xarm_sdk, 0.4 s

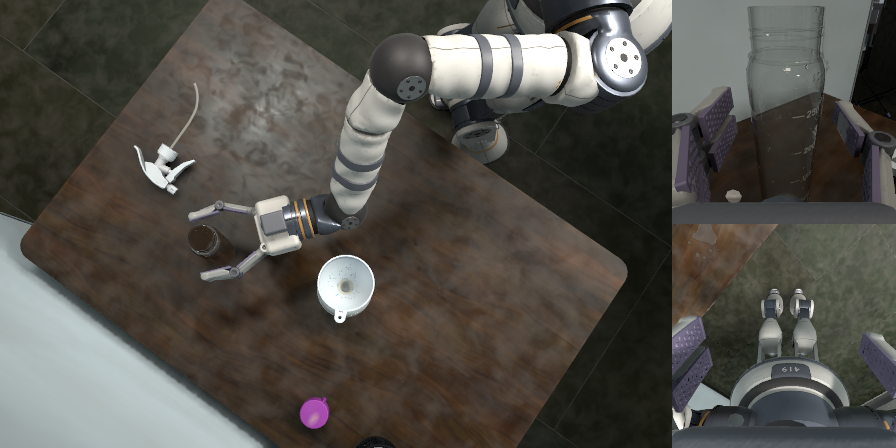R 281 17 343, 0 0 -100, 0 -100 0, 120. L 641 351 125, 99 9 -4, 9 -100 0, 84. Camera 464 515 1252, -3 -14 -99, -99 16 0
right.set_servo_cartesian([280.8, 17.1, 343.3, -180.0, -0.1, 0.0])
right.set_gripper_position(850)
left.set_servo_cartesian([640.9, 351.0, 124.8, 175.3, -87.6, 10.1])
left.set_gripper_position(596)

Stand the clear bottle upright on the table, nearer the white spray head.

left.set_servo_cartesian([636.8, 350.7, 124.8, 175.4, -87.6, 9.9])
